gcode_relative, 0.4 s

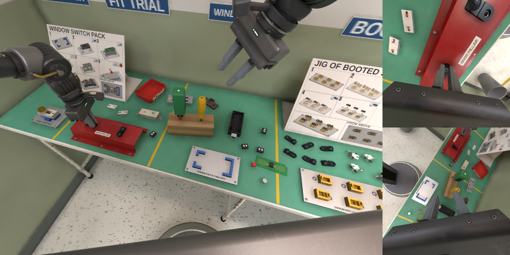R 452 -132 368, 17 44 -88, 88 33 33, 35. L 602 352 62, 0 1 -100, -99 15 0, 10. Base. Head -6 53. Camera 124 -8 606, 60 -7 -80, -11 -99 0

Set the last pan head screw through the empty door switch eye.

T2 G91 G1 X0.1 Y-1.0 Z8.8 A0.0 B0.0 C-1.0 S25.2
